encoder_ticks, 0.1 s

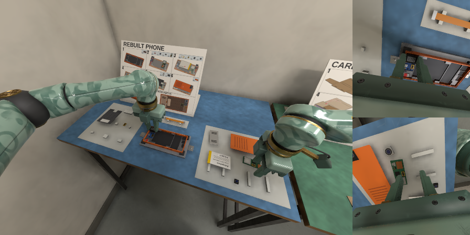R joints 122 53 -126 130 -115 80 -28, 387 -232 37, 0 0 -100, -98 20 0, 38. L joints 89 35 -85 99 117 -110 -91, 506 155 34, 0 0 -100, -18 -98 0, 25. Torso joints 269. Base. Head 8 46. Camera 175 11 453, 69 9 -72, 13 -99 0
3434,2654,615,3529,740,2964,1730,38,3062,2451,1086,3178,3375,792,1012,25,269,0,0,2048,2134,2570

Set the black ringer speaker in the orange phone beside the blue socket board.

3443,2655,620,3522,752,2972,1724,38,3062,2451,1086,3177,3374,792,1011,22,269,0,0,2048,2134,2570
